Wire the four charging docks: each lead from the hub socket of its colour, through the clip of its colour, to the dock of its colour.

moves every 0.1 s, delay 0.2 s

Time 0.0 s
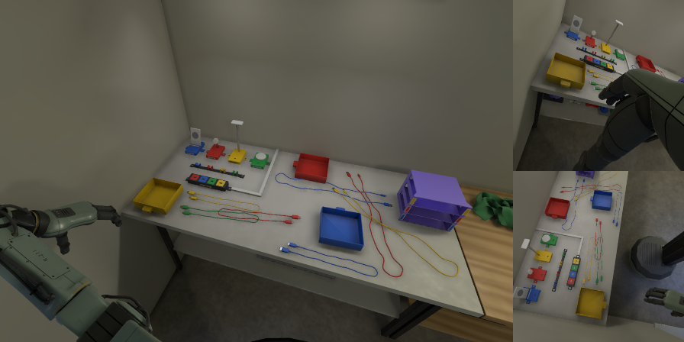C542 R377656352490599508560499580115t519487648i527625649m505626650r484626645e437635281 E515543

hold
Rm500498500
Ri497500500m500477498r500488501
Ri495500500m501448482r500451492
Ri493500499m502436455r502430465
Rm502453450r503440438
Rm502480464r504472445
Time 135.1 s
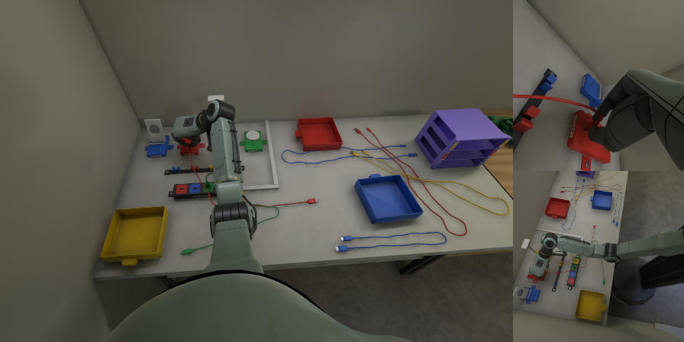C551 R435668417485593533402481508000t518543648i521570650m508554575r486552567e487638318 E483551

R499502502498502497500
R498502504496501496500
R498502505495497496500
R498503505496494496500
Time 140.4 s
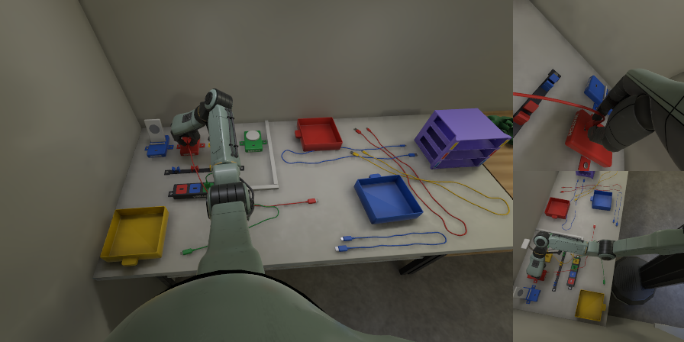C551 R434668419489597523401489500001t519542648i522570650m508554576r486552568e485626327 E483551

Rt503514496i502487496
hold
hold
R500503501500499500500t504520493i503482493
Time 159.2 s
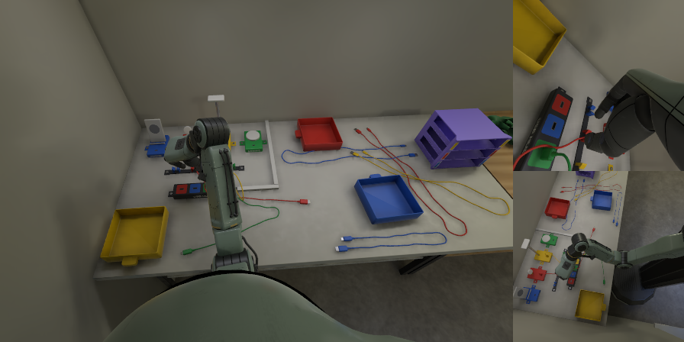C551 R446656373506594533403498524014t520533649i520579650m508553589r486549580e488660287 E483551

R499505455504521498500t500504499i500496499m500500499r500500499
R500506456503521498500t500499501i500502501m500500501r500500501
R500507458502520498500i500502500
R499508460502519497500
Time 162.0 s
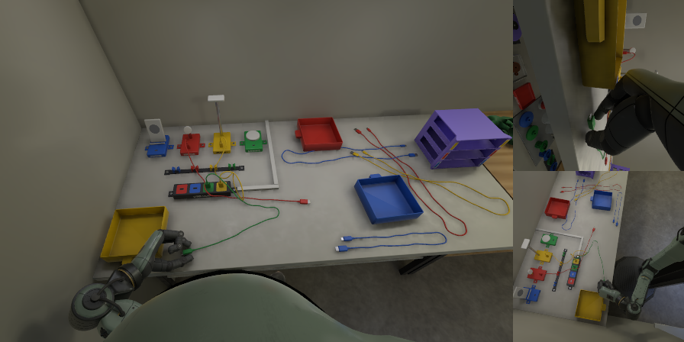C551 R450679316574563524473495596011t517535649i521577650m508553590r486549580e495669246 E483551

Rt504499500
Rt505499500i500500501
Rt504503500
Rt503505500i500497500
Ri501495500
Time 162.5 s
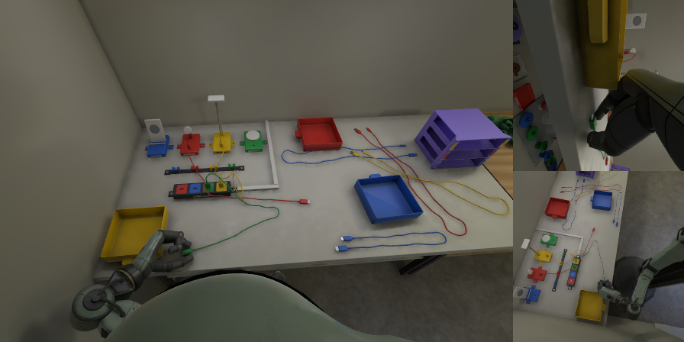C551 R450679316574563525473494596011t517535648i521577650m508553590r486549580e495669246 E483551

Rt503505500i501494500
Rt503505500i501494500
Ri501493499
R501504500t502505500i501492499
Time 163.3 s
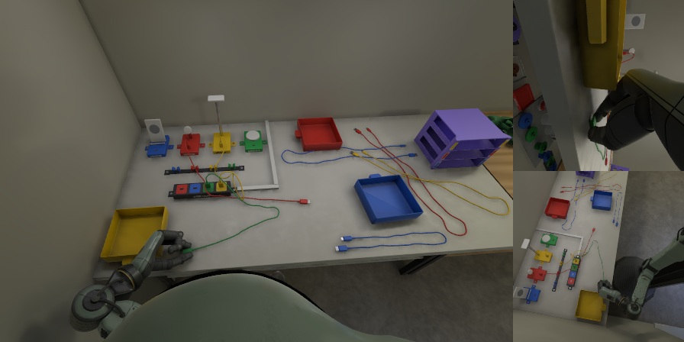C551 R449679316574563525473494596001t518542649i521572651m508553590r486549580e495669246 E483551

Rt503514494i503482493r500500496
Ri503481493m500500496
Rt502514496i503480494m500500496r500500497
Ri503480494m500500496r500500497
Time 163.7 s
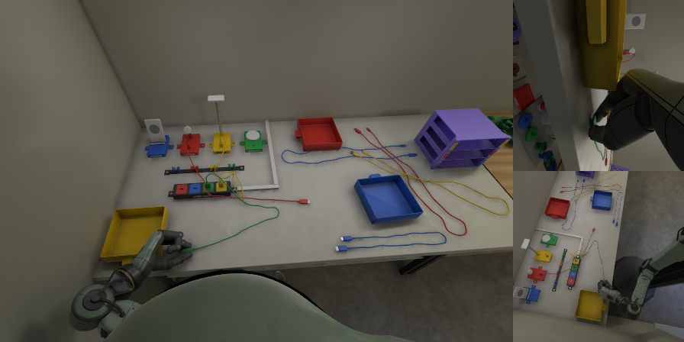C551 R449679316574563525473494596000t519545648i521572651m508553586r486549576e495669246 E483551

Rm500500496r500500497
Rm500500496r500501497
R502503499r500501497
R502499499m500500497r500501497
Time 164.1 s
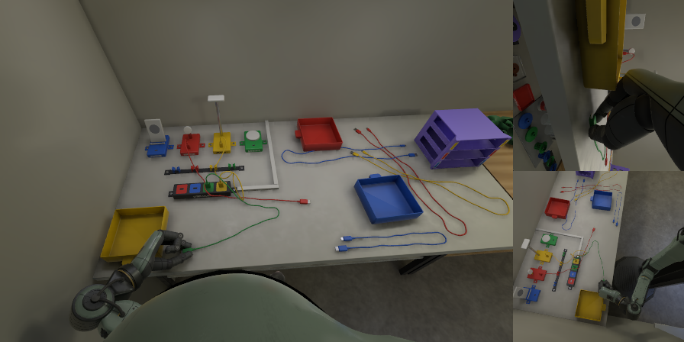C551 R449679316574563525473494596000t518545648i521572651m508553581r486549573e495669246 E483551

R501491500m500500497r500501497
R499477504499497501500
R495469509499493501500t502510496i502486495m500501498r500501498
R490471518499488502500t502506498i502490497r500501498
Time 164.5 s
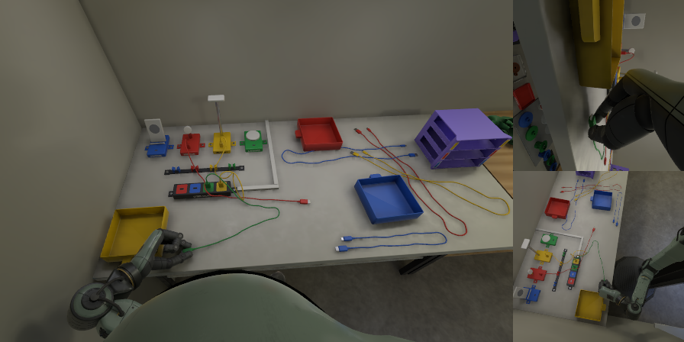C551 R450674317573563526471495596000t518543649i521570651m508553577r486550569e494669247 E483551

R486476525499483502500t502509497i502489496
R485481528498480502500t502512497
R485486529498480503500t502514496i502488496
R485491529498480503500t502515495i502486495
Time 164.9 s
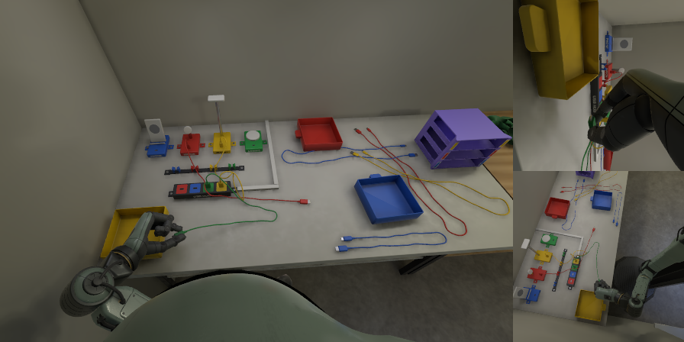C551 R443663327563566540449497586001t518542649i522569651m508554576r486551567e490669249 E483551

R485494529498479503500t502516495i502484495
R485498530498479503500t502517495i502483494
R485502530498479503500i503483494
R485506530497479503500t503516495
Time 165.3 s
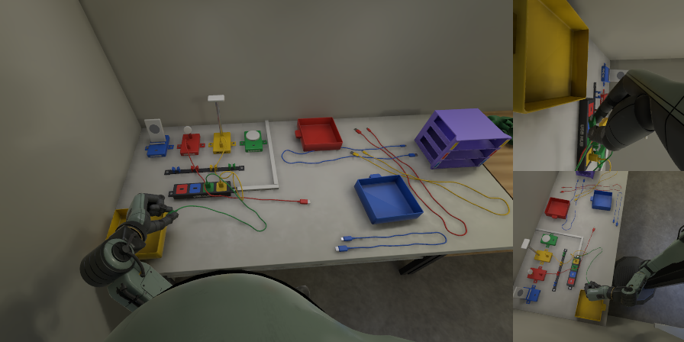C551 R436660341546570554426497567000t518543648i521570651m508554576r486551567e490669251 E483551

R486508529497480502500
R489509524498484502500
R493509517499489502500
R496506508499494501500
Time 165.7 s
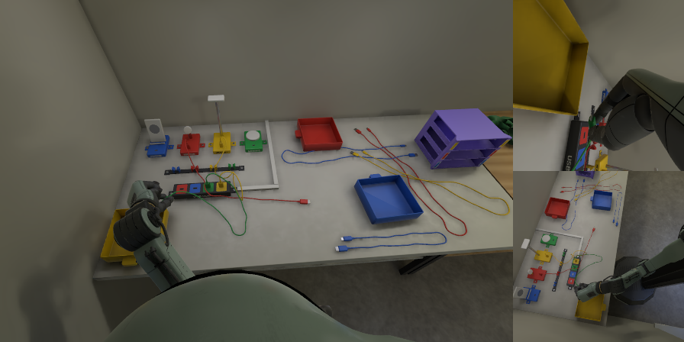C551 R429663354528574562410498544000t518543649i522570651m508554576r486551567e489668256 E483551

hold
R500501500t502514496i502486495
Rt502509498i501490497
Rt502507498i501492498
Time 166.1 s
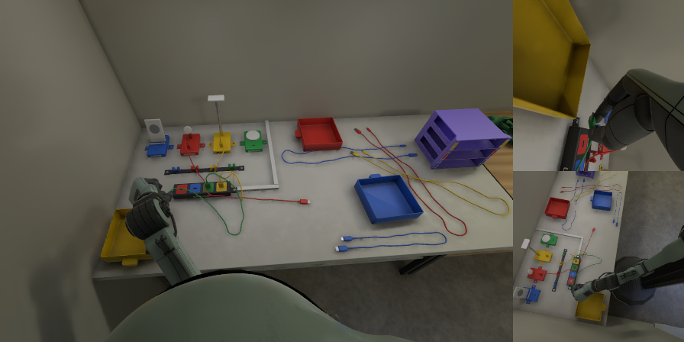C551 R428664356524574562408497539000t518543649i522570651m508554576r486551567e489668257 E483551

Rt502508498r500500501
R500504501503500499500
R501509502507500498500m500500501
R502514503508500497500t501509497i501490497
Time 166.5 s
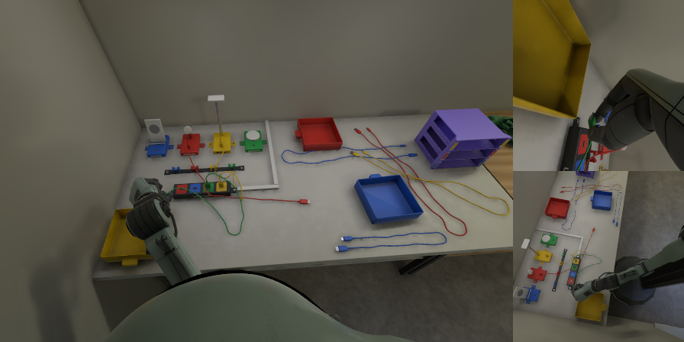C551 R428665356524573564408497539001t519542649i521570651m508554576r486551568e489668256 E483551

R502516504507500497500
R501513504501500500500i502491497
R501507503491499504500t501508498
R501502503485499506500t501509498
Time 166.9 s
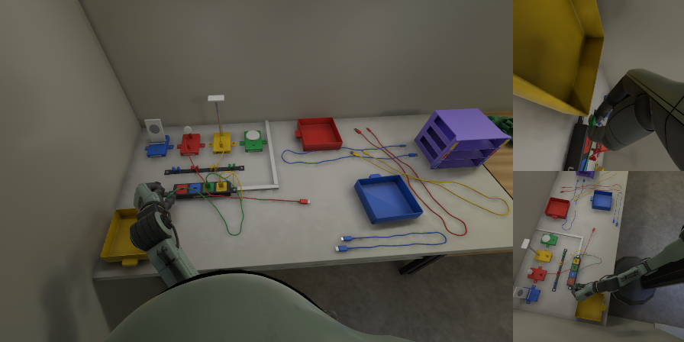C551 R429671358527567569408497539001t519542649i521570651m508554577r486551568e493669252 E483551

R502502503484499506500i501491497
R502503504482500507500t502511497i501489497m500500499
R501502504481500508500t502512496i501488496r500500499
R501501505481499508500t502514496i502486496
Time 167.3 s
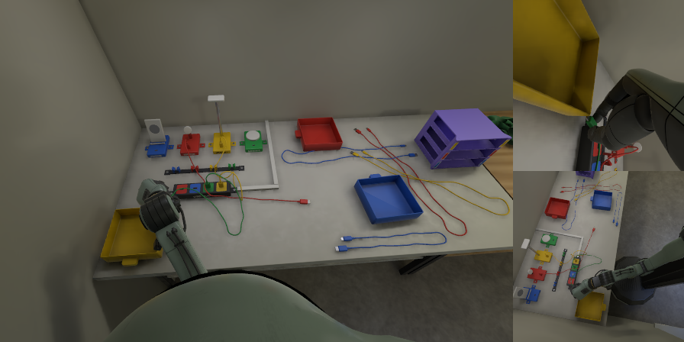C551 R429673359519584551408497538001t518542649i522570651m508554577r486551568e488667261 E483551

R502502505481499507500t503516495i503485495
R502502505481500507500t503517494i503484494
R502503505480500507500
R502504506480500508500t503516495
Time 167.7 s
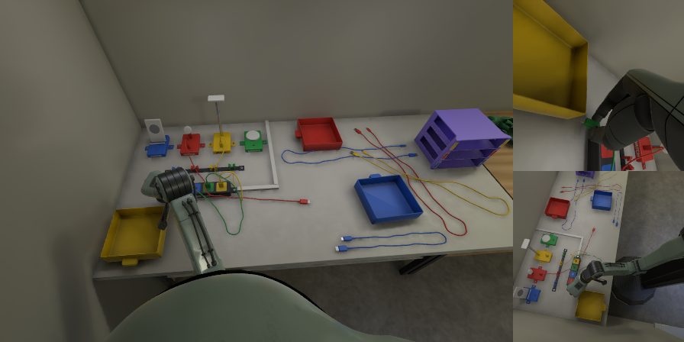C551 R429673359508597525408498538000t518542649i522569651m508554576r486551567e485664273 E483551

R502505506481500508500
R502505506481500507500
R502505506480500507500
R502505506480500508500
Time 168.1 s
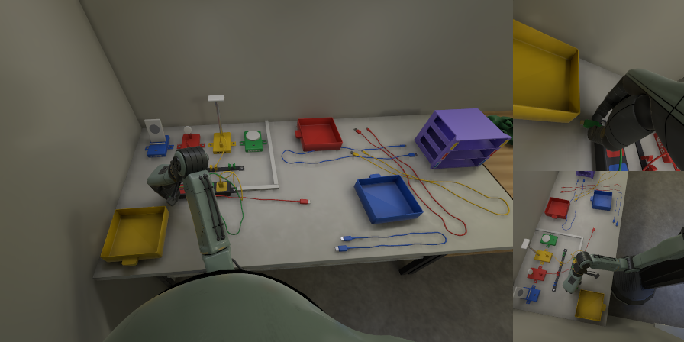C551 R429674360496600496408498538001t519542649i522569650m508554576r486551567e485660285 E483551

R502505506481500508500
R502504506481500507500
R502503505482500507500
R502502504484500507500
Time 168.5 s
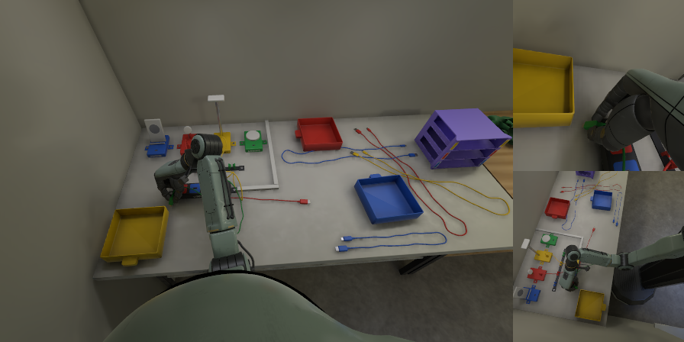C551 R430676361485593466408499538001t519542649i522569650m508554576r486551567e487655295 E483551

R501501503486500506500
R499497500493501502500
R498489497504501498500
R500483492512500495500
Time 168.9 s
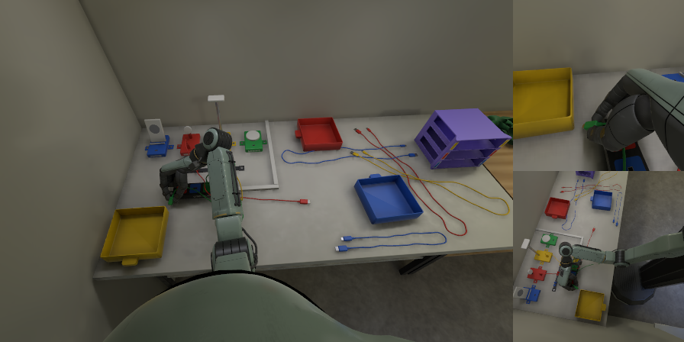C551 R430675360478583449408500538001t519542649i522569650m508554576r486551567e488652300 E483551

R504480489516500493500t502516496i502487496
R510481485517501492500t502517495i502485495
R518483481517501492500t502518494
R524485480516501492500
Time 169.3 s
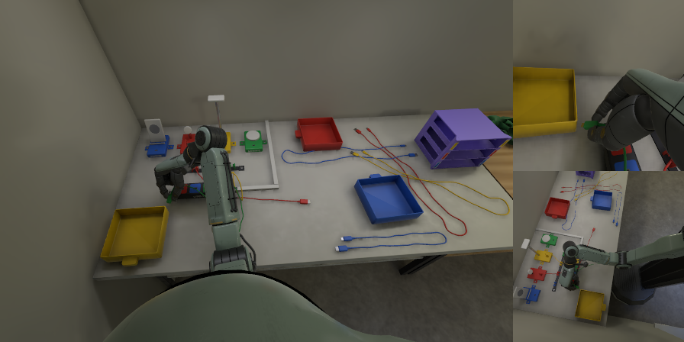C551 R432667357487594470408500540000t518543649i522570651m508554576r486551567e487656294 E483551

R528488481515503492500
R531491484515505491500
R533494488515507490500
R534496491515508490500
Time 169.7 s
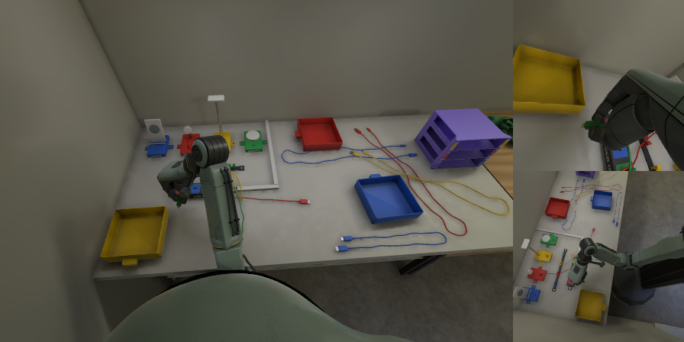C551 R445662350498600495410500544000t518543648i522570651m508554576r486551567e490662282 E483551

R534497492515509490500
R534497492514509490500
R535498493514508490500
R539499495512506492500
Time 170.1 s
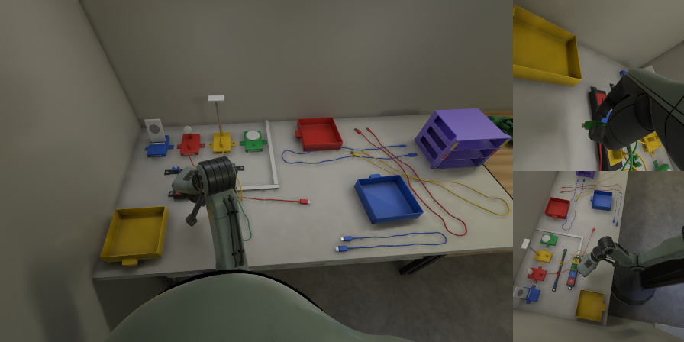C551 R461659347512598518417500556000t518543648i522570651m508554576r486551567e494666268 E483551

R544500499507503494500
R548500503504501496500t504516495
R550501505503500497500
R550501508502499497500
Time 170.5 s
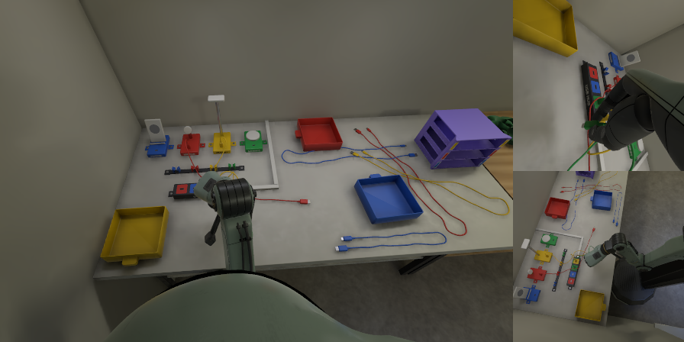C551 R480659347522593530421499561000t518543648i522570651m508554576r486551567e498668259 E483551

R546501514502497497500
R541501523502493497500
R537502532502489498500
R530502539501487499500
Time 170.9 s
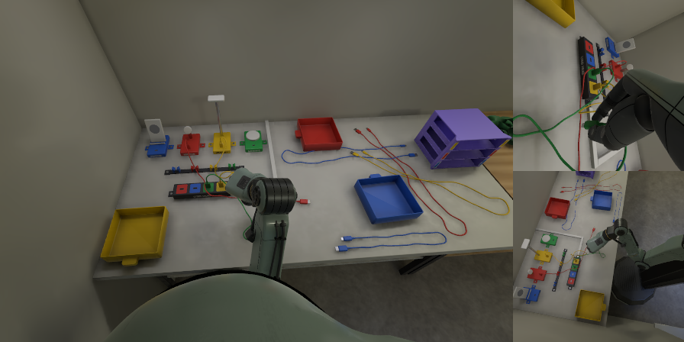C551 R501659354523591535417500556000t518543649i522570651m508554576r486551567e503667264 E483551

R520501543500485499500
R510500545499485500500
R500501546497485501500
R493501547496485501500
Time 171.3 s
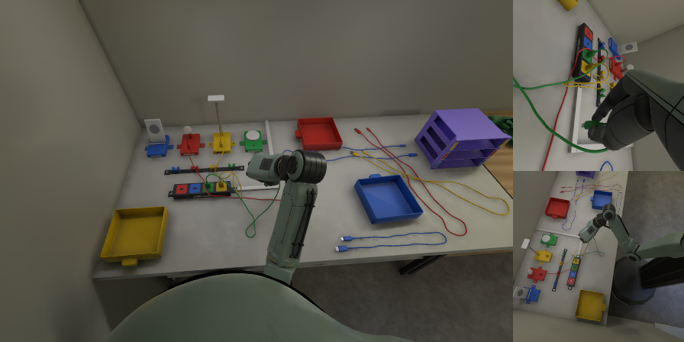C551 R510660373515591539407500536000t518543649i522570651m508554576r486551567e511661282 E483551

R490501545496486501500
R490501542496487501500t503516495i503482494
R487502540496490502500
R483504539496493503500
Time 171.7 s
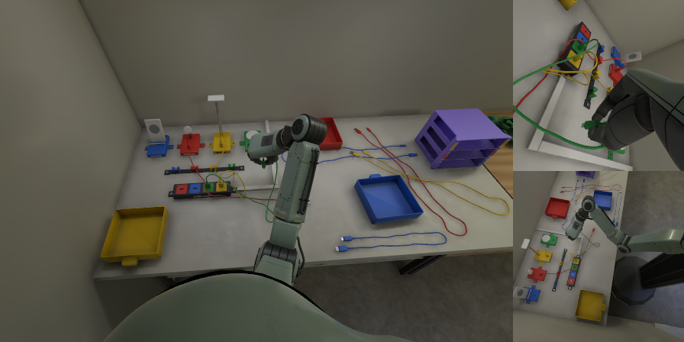C551 R506661392505594534401500514000t518543649i522570651m508554576r486551567e515650303 E483551

R480506536496494503500
R481506532497496503500
R482505530497497503500
R483505528497497503500
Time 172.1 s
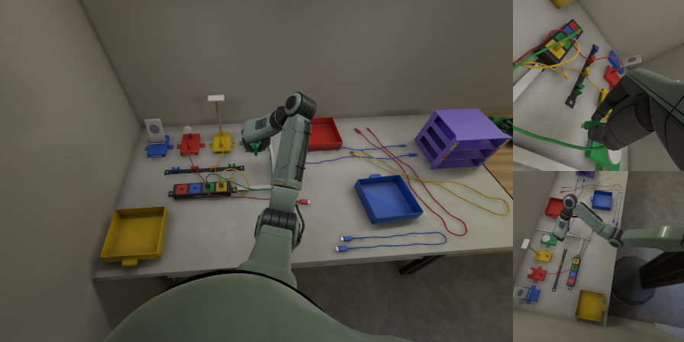C551 R498663408497596527400496504000t518543649i523570651m508554576r486551567e514637317 E483551

R484505526497497502500
R488504520498498502500
R493502509
hold
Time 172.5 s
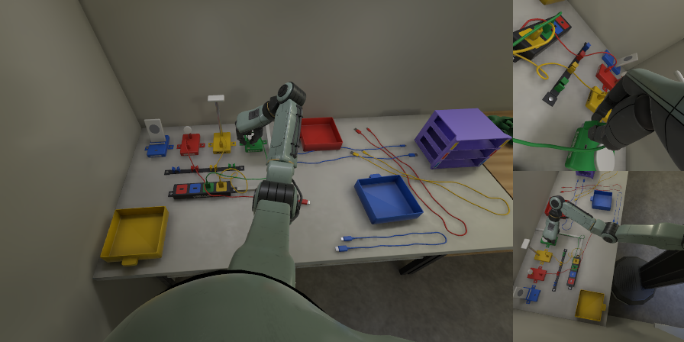C551 R492665419492597522400492500000t518543649i523570651m508554576r486551567e513624328 E483551

Rt502512497i501487496
R500500500t502508498i500491497
hold
Rr500500501
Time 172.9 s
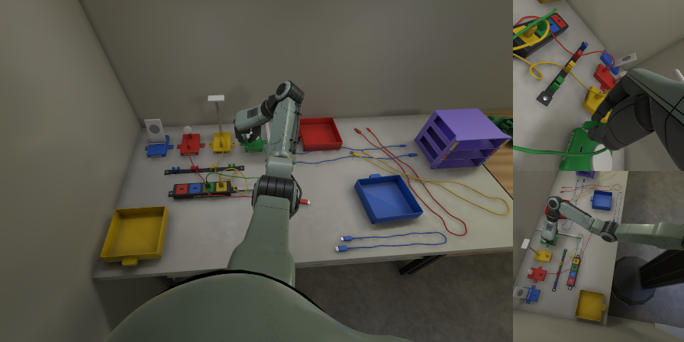C551 R491665420492597522400492500001t518542649i522570651m508554576r486551567e512624328 E483551

R501500500503500500500
R503501499506501501500
R505501499510503503500
R506501499514503504500
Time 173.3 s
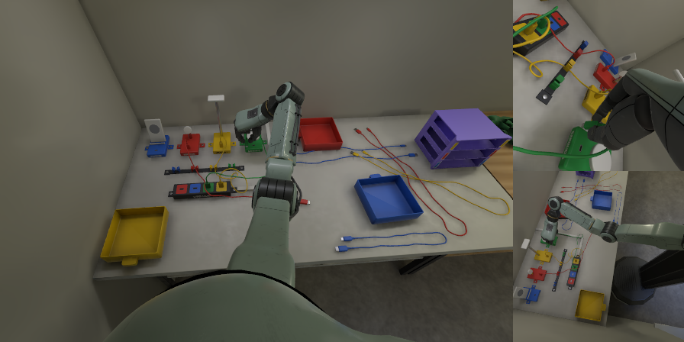C551 R492665420492596527400491500001t519542649i521570651m508554576r486551568e513627326 E483551

R507502498516503505500t501509497
R508503498516504505500t501510497i502489497
R507503499516504504500t501512496i502488496
R507503500516503504500r500500499
